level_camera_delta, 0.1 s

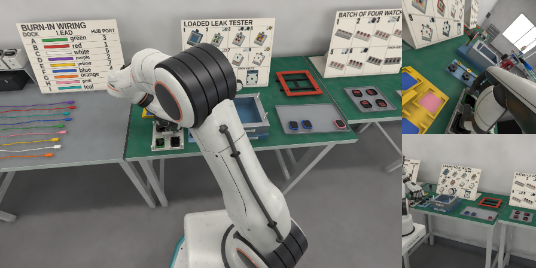R -109 665 525, 2 100 -1, 100 -2 9, 18, tips 24 39 155, 25 93 156, 9 63 89, -14 60 80, -31 60 72. Base. Head -6 54. Camera 673, 0 81 59, 100 0 0

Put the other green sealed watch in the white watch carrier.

R500501500500500500502t500499500i500501501m500500500r500500500l501499501 B500500500 E500500
